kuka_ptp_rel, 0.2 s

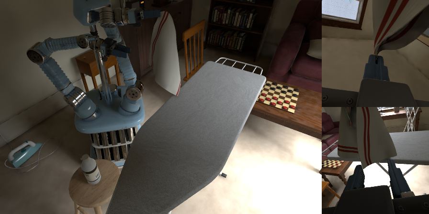R joints -43 -6 27 104 -20 21 15, 252 173 1062, 43 89 -17, 90 -44 0, 45. L joints 72 -35 67 64 -72 78 -119, 312 326 1259, 21 97 9, -96 23 -14, 2. Torso joints 244. Camera 1224 158 1521, -74 15 -65, 20 98 0

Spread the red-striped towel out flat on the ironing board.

L: GRIP(0.1)
